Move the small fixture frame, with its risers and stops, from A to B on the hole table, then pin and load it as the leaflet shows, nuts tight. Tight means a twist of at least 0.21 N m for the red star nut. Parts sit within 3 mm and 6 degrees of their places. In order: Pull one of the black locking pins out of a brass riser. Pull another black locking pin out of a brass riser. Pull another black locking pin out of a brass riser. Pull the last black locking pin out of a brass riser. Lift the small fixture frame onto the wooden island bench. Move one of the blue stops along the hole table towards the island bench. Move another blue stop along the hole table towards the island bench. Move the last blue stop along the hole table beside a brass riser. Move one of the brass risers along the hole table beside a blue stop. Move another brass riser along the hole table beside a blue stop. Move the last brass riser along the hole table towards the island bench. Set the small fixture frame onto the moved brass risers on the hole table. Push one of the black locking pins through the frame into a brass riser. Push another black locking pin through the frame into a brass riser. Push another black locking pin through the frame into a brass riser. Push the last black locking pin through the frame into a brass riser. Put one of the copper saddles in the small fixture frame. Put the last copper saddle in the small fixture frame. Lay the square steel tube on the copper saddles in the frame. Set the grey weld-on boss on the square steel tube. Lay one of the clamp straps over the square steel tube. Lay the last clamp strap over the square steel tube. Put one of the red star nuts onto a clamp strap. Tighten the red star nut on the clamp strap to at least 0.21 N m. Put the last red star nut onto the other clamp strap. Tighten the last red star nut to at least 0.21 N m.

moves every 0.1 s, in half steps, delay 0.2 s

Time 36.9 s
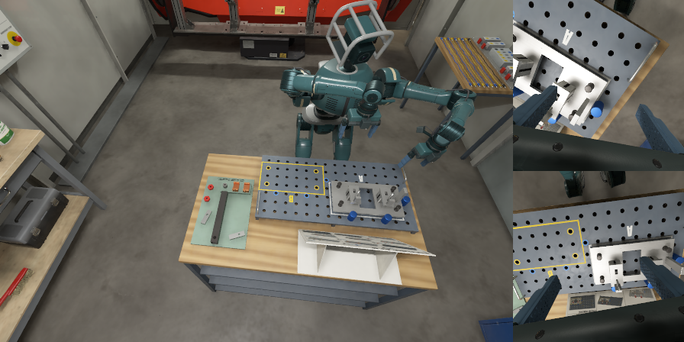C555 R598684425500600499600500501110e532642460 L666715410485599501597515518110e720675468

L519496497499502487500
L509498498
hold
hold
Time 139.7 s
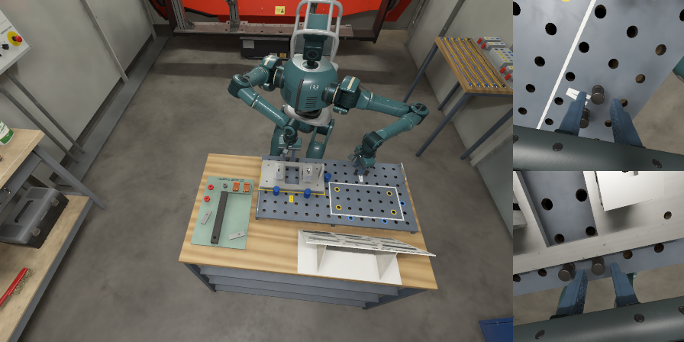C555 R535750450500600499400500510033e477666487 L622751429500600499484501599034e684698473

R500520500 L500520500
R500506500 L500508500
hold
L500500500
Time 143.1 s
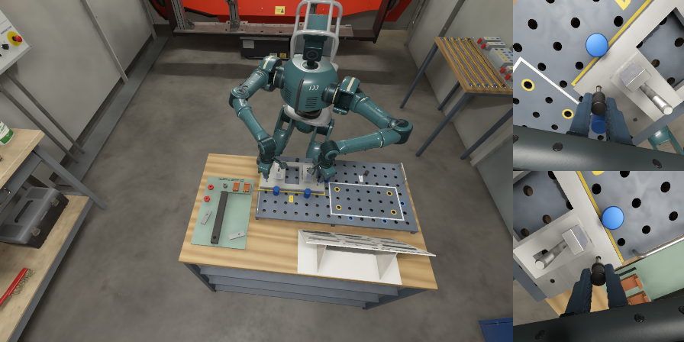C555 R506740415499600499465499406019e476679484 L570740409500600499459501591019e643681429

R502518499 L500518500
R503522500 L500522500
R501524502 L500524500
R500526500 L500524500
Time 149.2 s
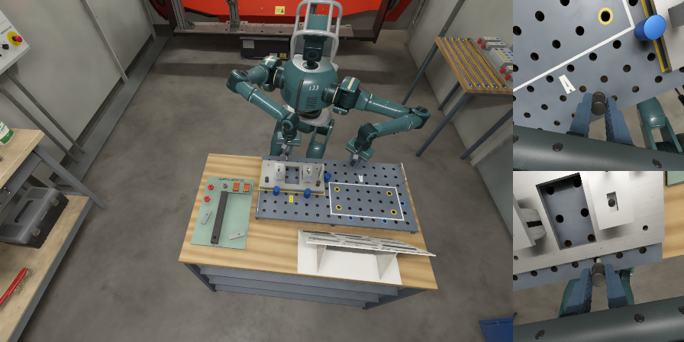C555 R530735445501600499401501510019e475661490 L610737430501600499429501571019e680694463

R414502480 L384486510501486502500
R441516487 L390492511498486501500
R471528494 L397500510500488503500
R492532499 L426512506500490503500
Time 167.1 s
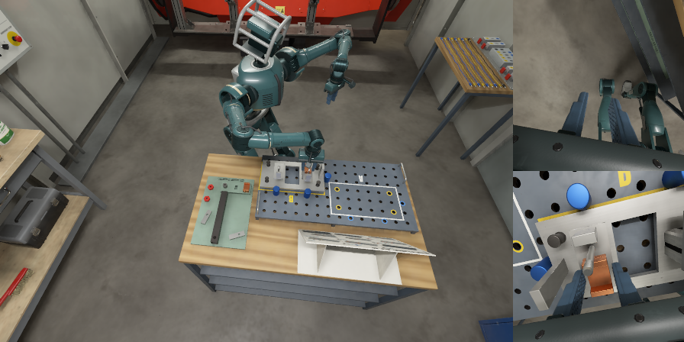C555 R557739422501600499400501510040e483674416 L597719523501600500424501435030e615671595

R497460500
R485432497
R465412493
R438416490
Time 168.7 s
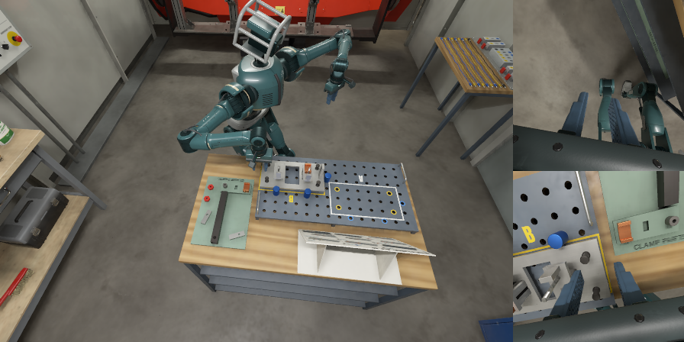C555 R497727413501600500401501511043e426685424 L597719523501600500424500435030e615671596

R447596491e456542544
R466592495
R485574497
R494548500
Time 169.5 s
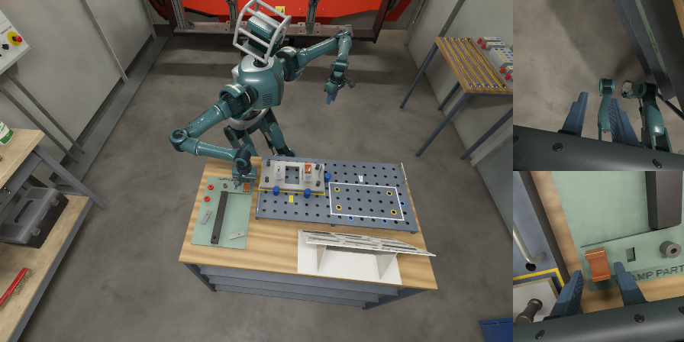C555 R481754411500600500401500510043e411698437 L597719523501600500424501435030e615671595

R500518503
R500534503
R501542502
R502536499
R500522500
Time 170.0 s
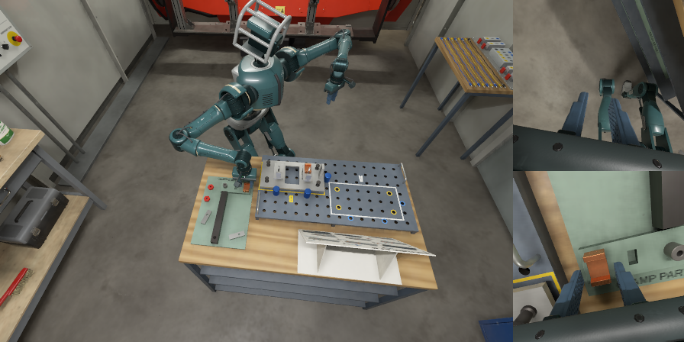C555 R481758411500600500401500511043e411698437 L597719523501600500424501435030e615671595

hold
hold
R500500500500500500460
R500500500500500500460
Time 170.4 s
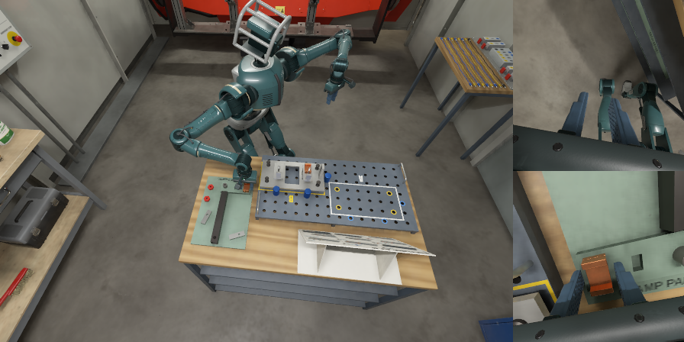C555 R481762411500600500401500510043e412697436 L597719523501600500424501435030e615671595

R500500500500500500460
R500500500500500500467
hold
hold
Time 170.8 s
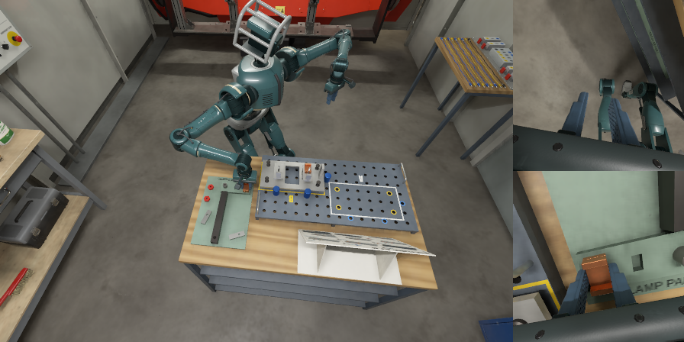C555 R481762411500600500401500510030e412697436 L597719523501600500424501435030e615671595

R500496500
R500478500
R503454500
R514426504
R528410510
R546404516
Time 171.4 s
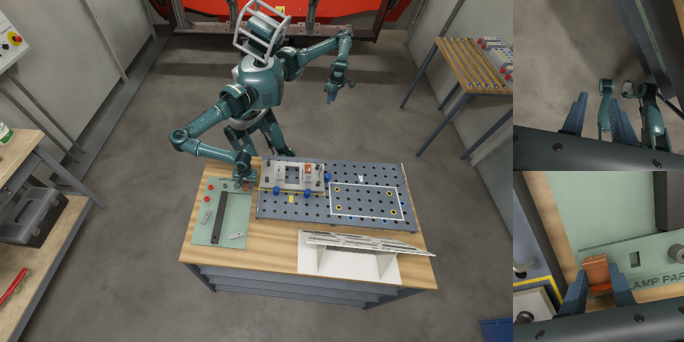C555 R482758411500600500401500511029e411697436 L597719523501600500424501435030e615671595

R559410523
R570420526
R579424530
R583430531e578436456
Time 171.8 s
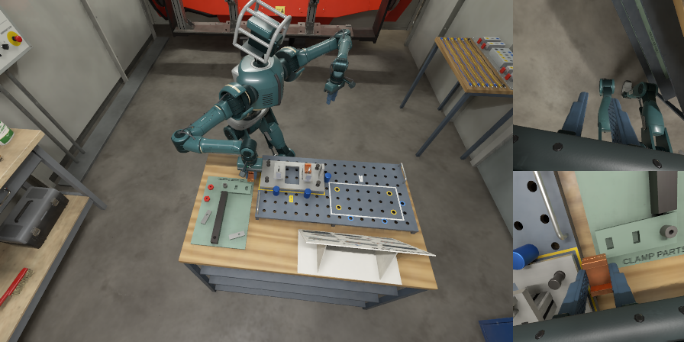C555 R490739414500600500401500511029e417693430 L597719523501600500424501435030e615671595

R586436532
R587442530
R588456532
R570506526
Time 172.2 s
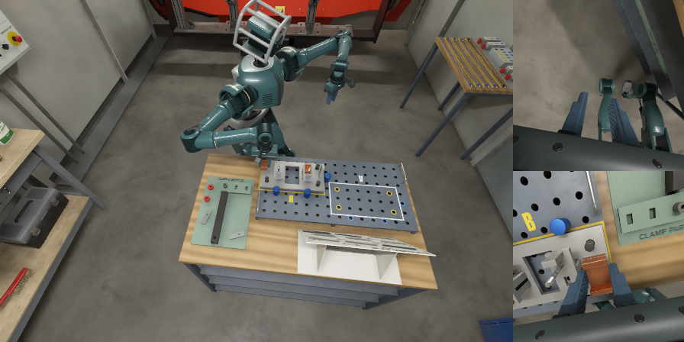C555 R507725421500600500401500511029e433680421 L597719523501600500424501435030e615671595

R544556517
R521572509
R505558503e503508497
R500540500e499508498
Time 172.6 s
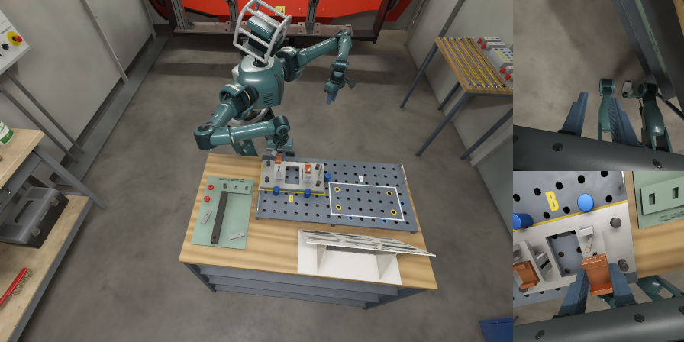C555 R522727426500600500401500511029e449675416 L597719523501600500424501435030e615671595

R499530498e499508498
R499518498
hold
R498500501
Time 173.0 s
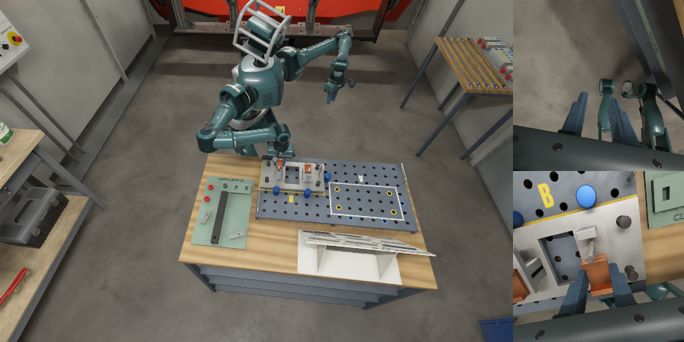C555 R523734426500600500401500511029e449676416 L597719523501600500424501435030e615671595

hold
R500500500
R500502500500498500500
R501504502
R501504502
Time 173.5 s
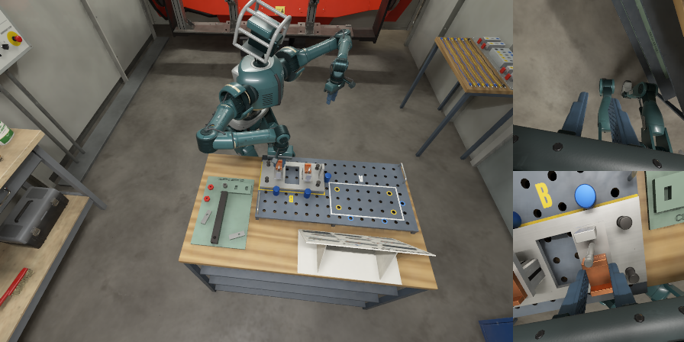C555 R523735426501600500401501510029e448676416 L597719523501600500424501435030e615671595

R500504500
R500504500
R500504500
R500502500
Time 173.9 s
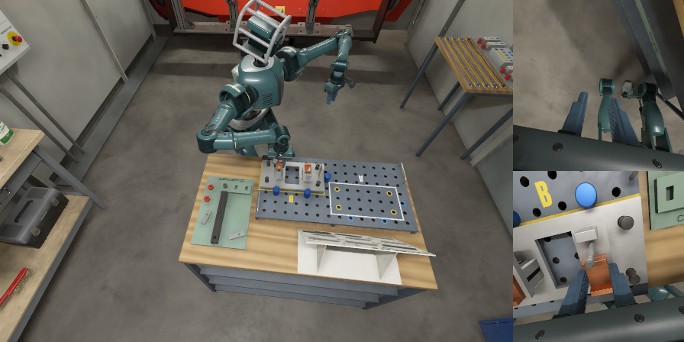C555 R523736426500600500400500510029e449677416 L597719523501600500424501435030e615671595

hold
hold
R500506500
R500510500
R500508500
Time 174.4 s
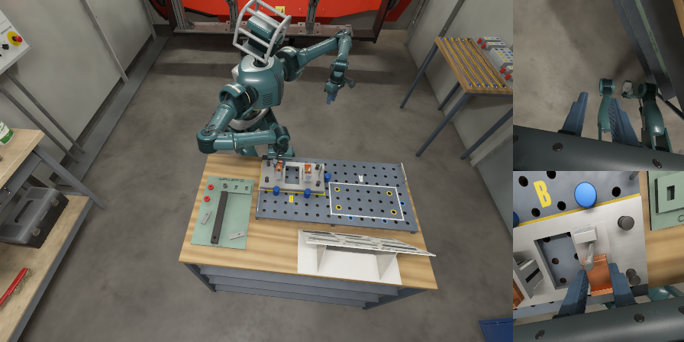C555 R523737426501600500400501510029e449677416 L597719523501600500424501435030e615671595

hold
hold
R498502501500500500511
hold
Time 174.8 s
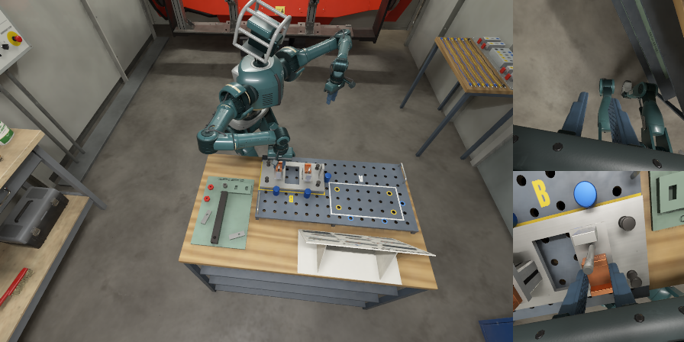C555 R523738426501600500400501510029e449677416 L597719523501600500424501435030e615671595

hold
hold
R500486500
R499460498
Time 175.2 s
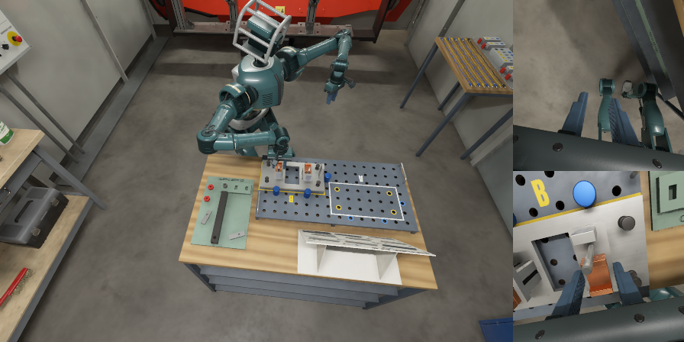C555 R523739426501600500400501510040e449678416 L597719523501600500424501435030e615671595

R493432492500490500500
R480414483500472500500
R461420470500450500500
R443444459500430500500
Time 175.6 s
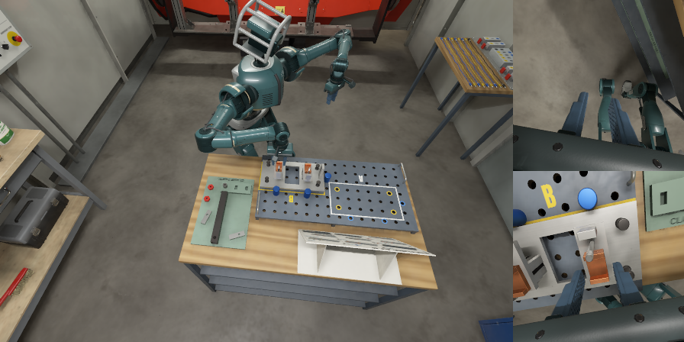C555 R521729425501600500400501505040e448676416 L597719523501600500424501435030e615671595

R433474450500416500503
R430498447498412501500
R430514447498412501500
R430518447498410501500
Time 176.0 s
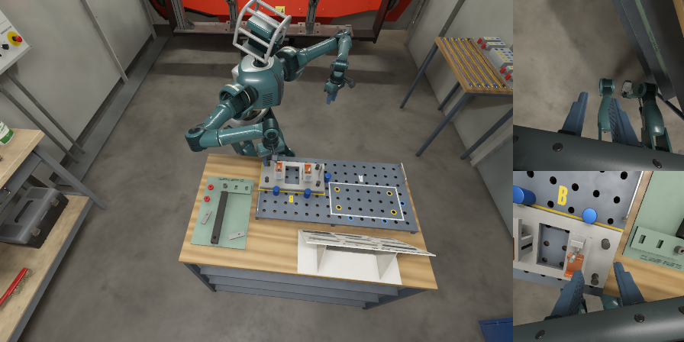C555 R509719417501600500411501455043e437678419 L597719523501600500424501435030e615671595

R430518447500410503500
R429518445500408503500
R430518447500410500500
R430520447500408500503
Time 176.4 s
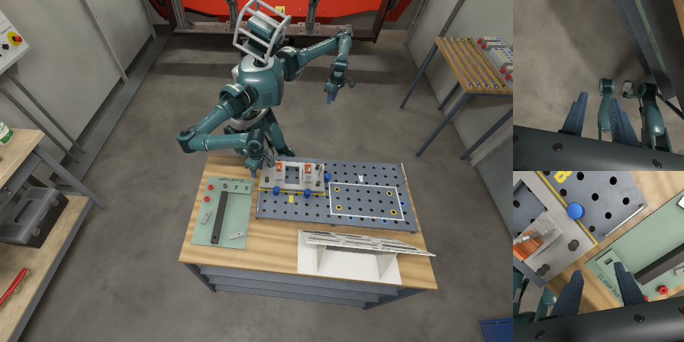C555 R495722406500600500456500410043e426686424 L597719523501600500424501435030e615671595

R430520447500410500500
R430520447498410501500
R429520445498408501500e476526521 Le500500500
R430520447500408500500
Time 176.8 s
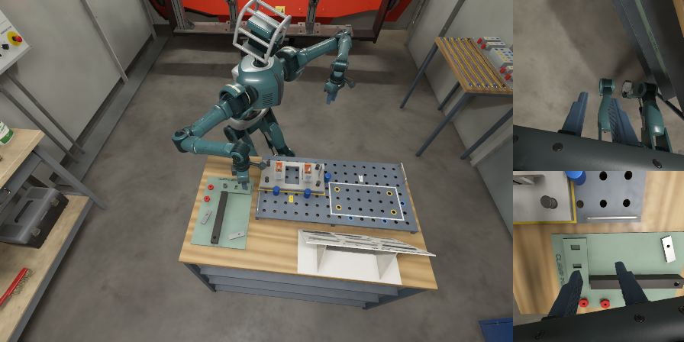C555 R480727395500600500518500402046e418691430 L597719523501600500424501435030e615671596

R430522447500408500500
R429526448498410501500
R431526448498412501503
R434530449500414500500
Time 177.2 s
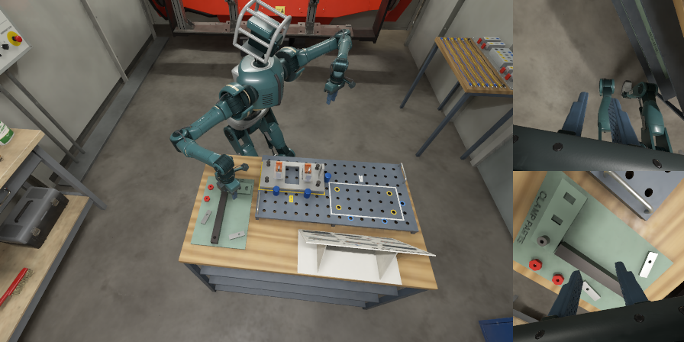C555 R465731384500600500574500433046e414696434 L597719523501600500424501435030e615671596

R445534458498428501500
R462536472498452501500
R481526484498474501500
R492514494
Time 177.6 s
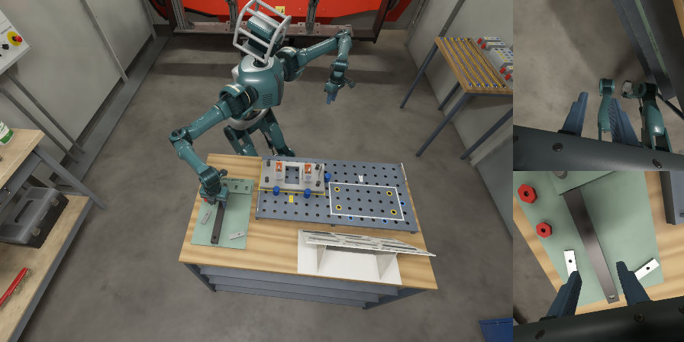C555 R452738374500600500598500482049e412697436 L597719523501600500424501435030e615671596

hold
R501500502500500500500
hold
R502508499
R502524499e500508503
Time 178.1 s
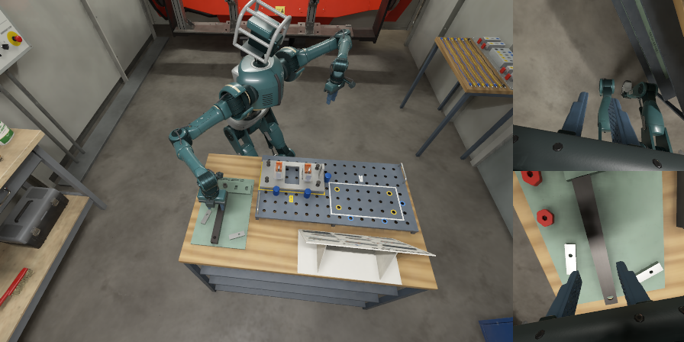C555 R450741373500600499599500489049e411697436 L597719523501600500424501435030e615671596

R500544500e500510500
R502560499
R500564500
R500554500
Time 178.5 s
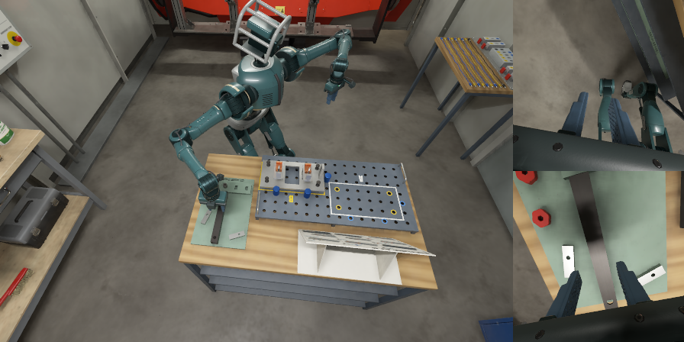C555 R450746373500600499599500490049e411698436 L597719523501600500424501435030e615671595

R500544500
R500540500
R500538500
R500534500
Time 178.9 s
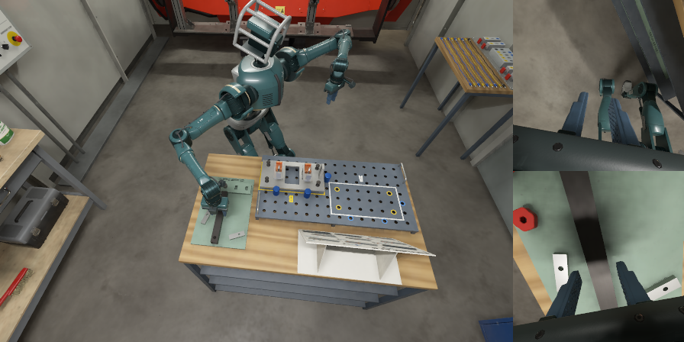C555 R450757373500600500599500490049e411698436 L597719523501600500424501435030e615671595

R500524500500500500460
R500512500500500500460
R500502500500500500460
R500500500500500500460
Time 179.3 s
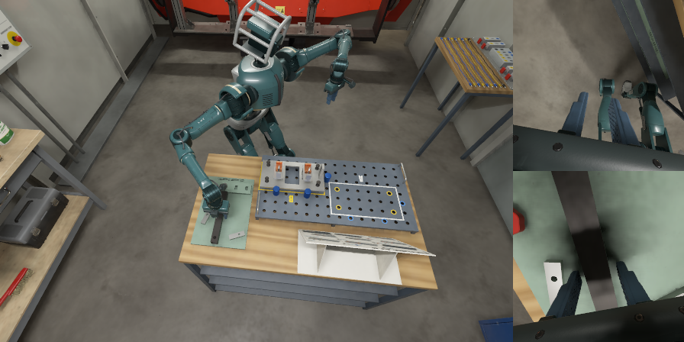C555 R450764373500600500599500490049e412697436 L597719523501600500424501435030e615671595

hold
hold
R500486500
R500462500
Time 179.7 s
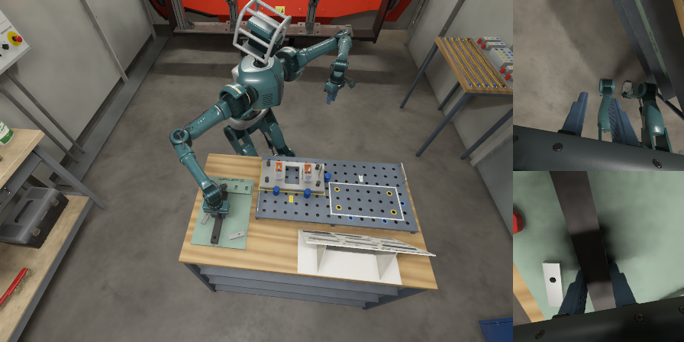C555 R450764373500600500599500490030e412697436 L597719523501600500424501435030e615671595

R507430502500502500500
R515398508500506500500e500508503
R530388516500514500500e503504497
R544392526499522498500
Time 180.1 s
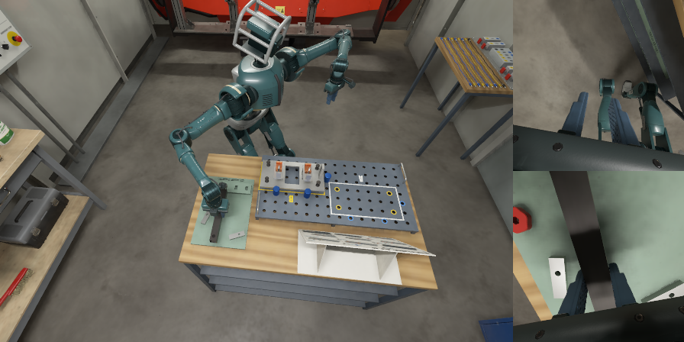C555 R450758373500600500599500489030e411697436 L597719523501600500424501435030e615671595

R557404535500528500500
R571412542500534500500
R583424547500540500500
R590436552500544500500
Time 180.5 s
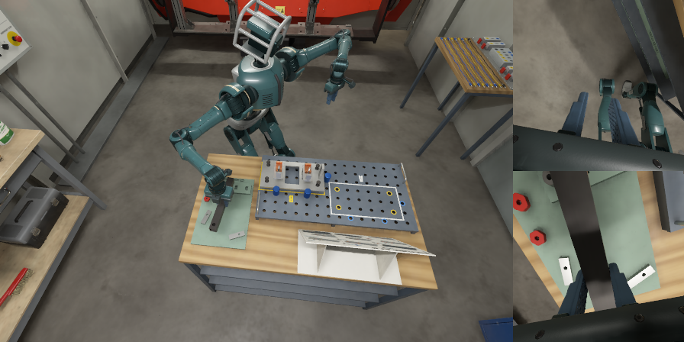C555 R459737378500600500597500474030e413697435 L597719523501600500424501435030e615671595

R594450556500546500500
R595460558500546500500
R599466559500548500500
R601472561502550499500
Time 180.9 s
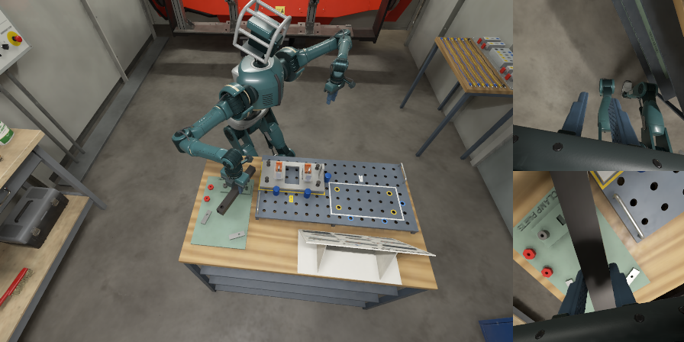C555 R477724388500600499584500445030e419691429 L597719523501600500424501435030e615671595

R602478563500550497500e554454471
R602480560499550498500
R603482561500550500500
R605486563502550499500
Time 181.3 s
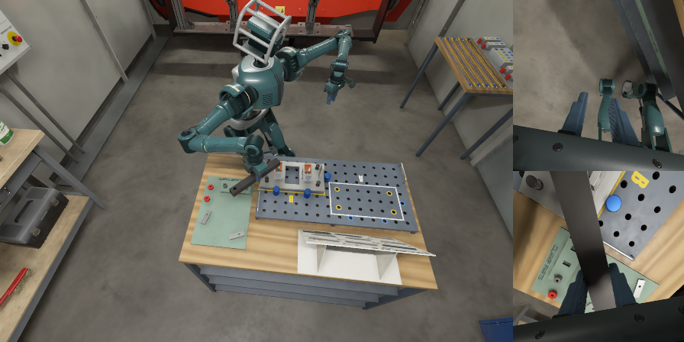C555 R497719400500600500559500420030e429684423 L597719523501600500424501435030e615671595

R601490561500550497500
R602494563499552498500e590456485
R598504558500548500500e590460491
R593516555500546500500e588468495
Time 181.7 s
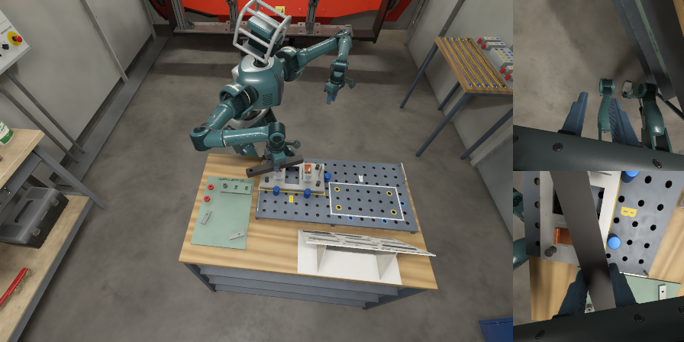C555 R518716412500600499526499403030e445674417 L597719523501600500424501435030e615671595

R572528543502536499500e571486497
R544536526500522497500e540500497
R519538510e519508497
R505534503e506508498
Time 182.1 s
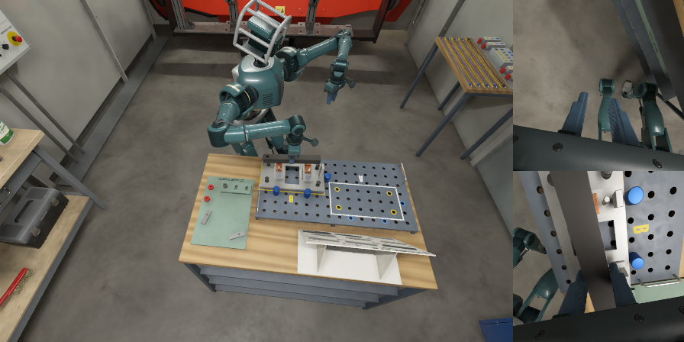C555 R537720423499600499494499400030e463668416 L597719523501600500424501435030e615671595

R501530502500500500500
R500530500
R500520500
hold
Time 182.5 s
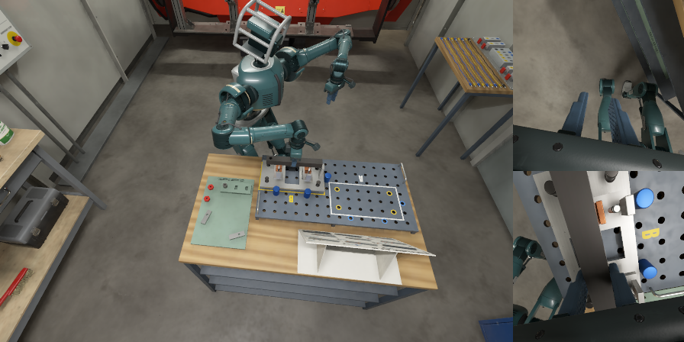C555 R539728424500600499490499400030e465670415 L597719523501600500424501435030e615671595

R498498501
hold
R500496500
R503498500
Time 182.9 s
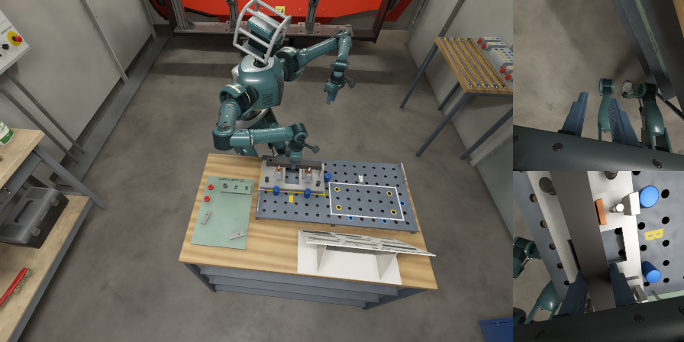C555 R539731424500600499490499400030e465671415 L597719523501600500424501435030e615671595

R506500500
R507502499
R504500499
R503500500
R501500502
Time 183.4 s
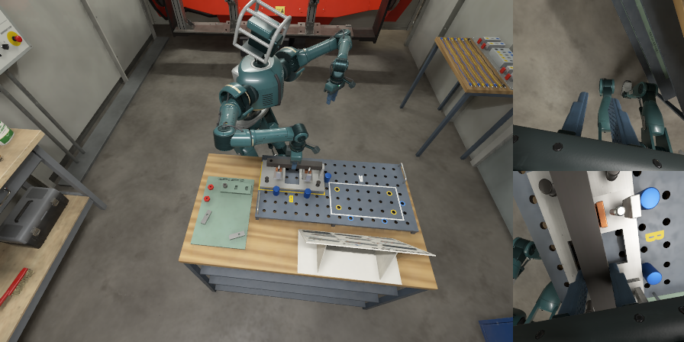C555 R540732424500600499490499400030e466672415 L597719523501600500424501435030e615671595

R501500502
hold
hold
R503506500
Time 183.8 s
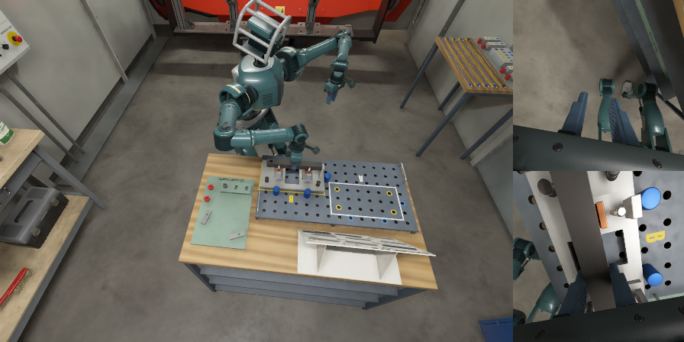C555 R540733424500600499490499401030e466672415 L597719523501600500424501435030e615671595

R503516500
R503514500
hold
hold
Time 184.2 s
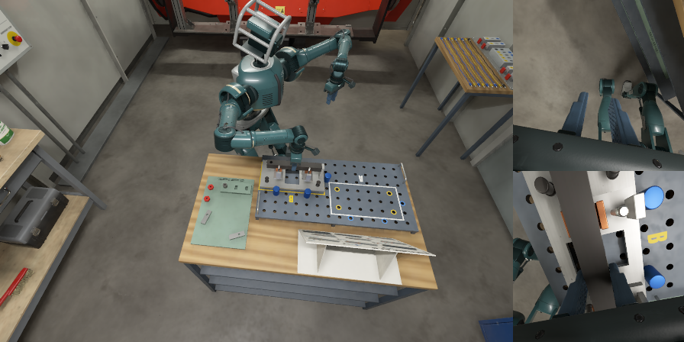C555 R540735424500600499490499401030e467673415 L597719523501600500424501435030e615671595

R501504502500500500511
hold
R500504500
hold
R499486498
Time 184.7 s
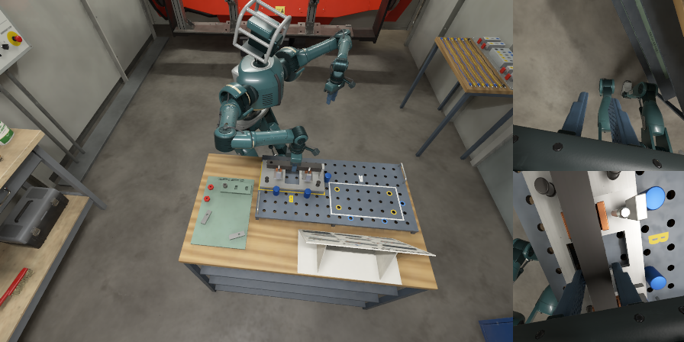C555 R541736424500600499490499401041e467673414 L597719523501600500424501435030e615671596

R497462500
R482438497
R456424495
R428436491
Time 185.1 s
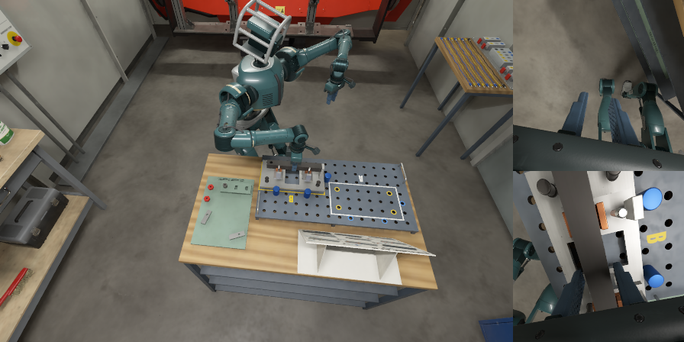C555 R540732424500600499490499400041e466672415 L597719523501600500424501435030e615671595

R406464489
R393496487
R388516486
R389530485
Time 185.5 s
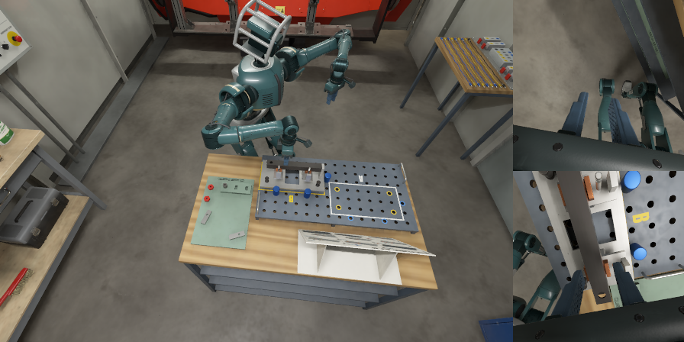C555 R527720423501600499490499401041e452672416 L597719523501600500424500435030e615671596

R390538487
R393544487
R394546488
R399548487
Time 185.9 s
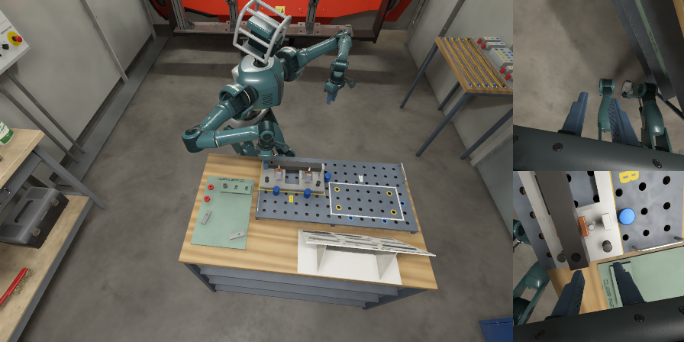C555 R504725420501600500490500401041e430683422 L597719523501600500424500435030e615671596

R399550487e425572573
R399550487
R400552489e434552589
R400554489e440522592
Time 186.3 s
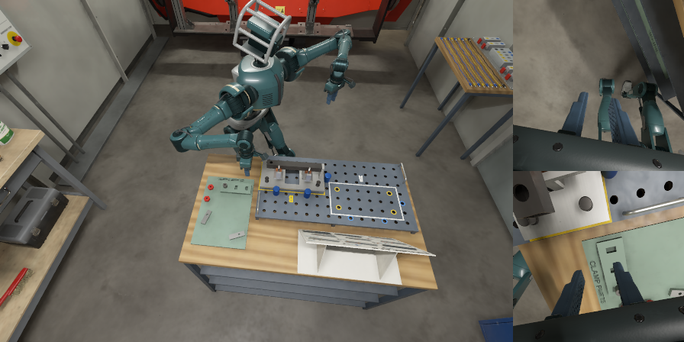C555 R482735418501600500490500401041e412698436 L597719523501600500424500435030e615671596

R403556489e448510590
R421554489e465514573
R448550492
R475536495
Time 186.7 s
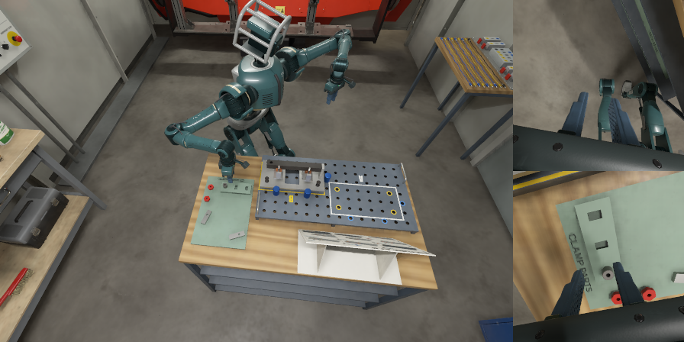C555 R462747415500600500490500400041e399705455 L597719523501600500424501435030e615671596

R492518499
R497504500
hold
hold
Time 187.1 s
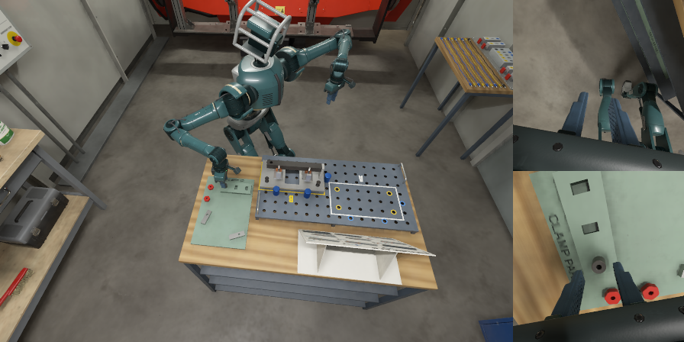C555 R454754414500600500490500400041e397707462 L597719523501600500424501435030e615671595

R500516500
R500532500
R499538498
R499534498
R502520499
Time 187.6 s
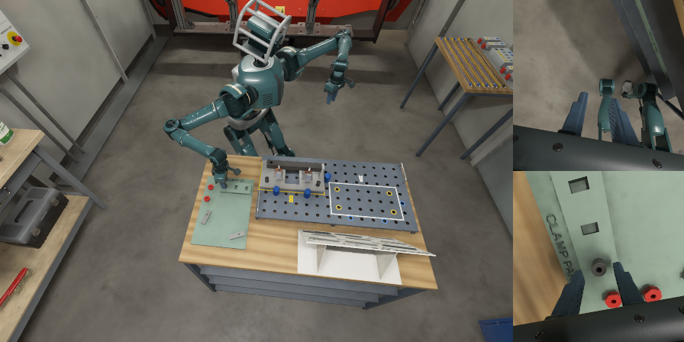C555 R454758414500600500490500400041e396706462 L597719523501600500424501435030e615671595

hold
hold
R498500501500500500460
hold
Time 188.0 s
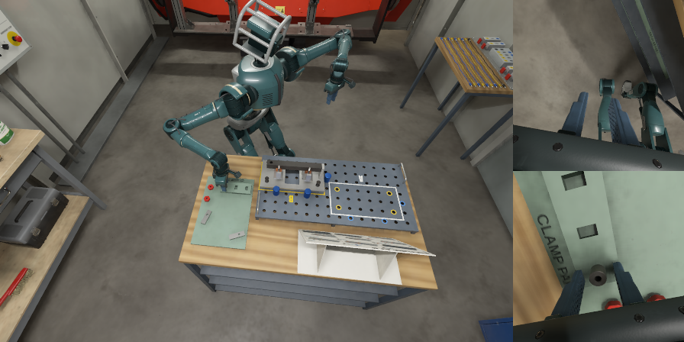C555 R454762414500600500490500400041e396706462 L597719523501600500424501435030e615671596

hold
hold
hold
hold
